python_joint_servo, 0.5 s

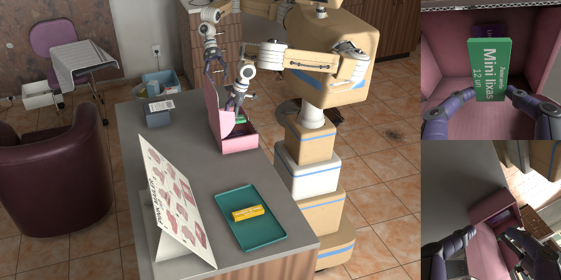R joints 94 56 -93 103 -58 28 0, 391 -202 1047, -2 64 -77, -83 42 37, 43, tips 0 -30 146, 0 30 147. L joints 105 -4 -109 96 -71 -7 99, 415 42 987, 34 -1 -94, 1 100 -1, 39, tips 0 27 146, 0 -28 146. Torso joints 567. Base. Camera 779 1359 1924, -17 -78 -61, -97 25 -5
right.servo_j([1.646, 0.970, -1.628, 1.801, -1.006, 0.490, -0.006])
right.gripper.move(0.043)
right.move_thumb(0.000, -0.030, 0.146)
right.move_index(0.000, 0.030, 0.147)
left.servo_j([1.833, -0.066, -1.905, 1.676, -1.244, -0.131, 1.730])
left.gripper.move(0.039)
left.move_thumb(0.000, 0.027, 0.146)
left.move_index(0.000, -0.028, 0.146)
torso.move(0.567)
base.move(0.000, 0.000, 0.000)

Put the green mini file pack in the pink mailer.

right.servo_j([1.644, 0.970, -1.629, 1.802, -1.004, 0.489, -0.007])
left.servo_j([1.676, -0.114, -2.037, 1.579, -1.132, -0.257, 1.686])
left.gripper.move(0.024)
left.move_thumb(0.000, 0.014, 0.142)
left.move_index(0.000, -0.009, 0.141)
